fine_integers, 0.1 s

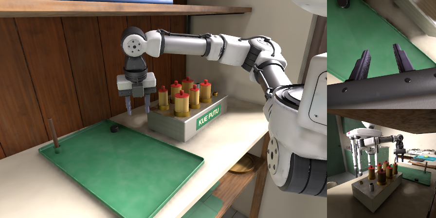R 714 48 151, 22 -10 -97, -40 -92 1, 46. Base. Camera 154 345 420, 75 -53 -40, -59 -81 -3
71371,4834,15123,29989,-6304,3660,4631,0,0,0

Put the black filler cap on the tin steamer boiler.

74965,7395,14144,29739,-8318,2326,4631,0,2,0
